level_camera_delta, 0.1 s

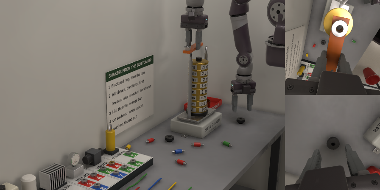R 426 706 1935, 0 100 0, -99 0 -16, 56. L 196 406 1821, 0 100 0, 91 0 -41, 27. Base. Camera 776, 0 32 95, 100 1 0

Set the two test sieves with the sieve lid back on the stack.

R500500500500500500500 L507500514501505500492 B500500500
